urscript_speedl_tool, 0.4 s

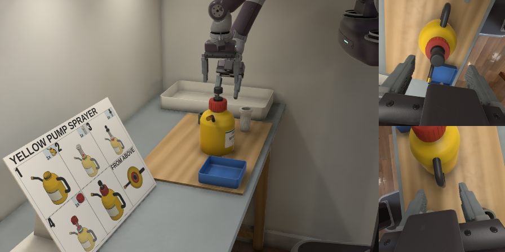R 135 526 1529, -18 82 -54, -95 0 31, 59. L 104 427 1403, 4 100 1, 97 -3 -23, 91. Camera 694, 0 39 92, 100 0 0

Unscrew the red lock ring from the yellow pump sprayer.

speedl(in_tool([0.000, 0.000, 0.000, 0.00, 0.00, 0.00]), a=5) # right
rq_move(95) # right
speedl(in_tool([0.004, -0.010, 0.003, 0.04, -0.03, 0.11]), a=5) # left
rq_move(8) # left
